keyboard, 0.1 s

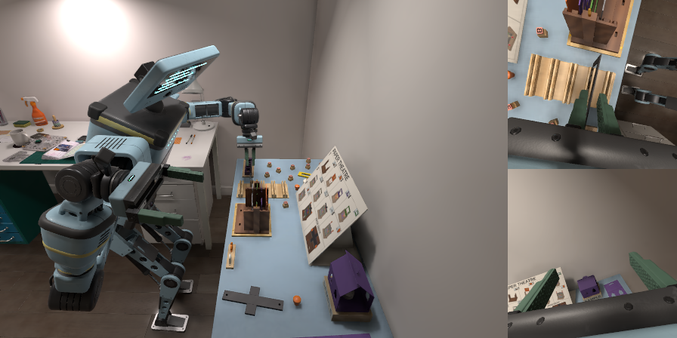R -126 314 406, 99 9 -14, -15 8 -99, 110. L -18 624 1051, 2 95 -30, -100 2 2, 16. Base. Camera 778, 0 53 85, 100 0 0

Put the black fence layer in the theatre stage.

L> d1 f8 l1
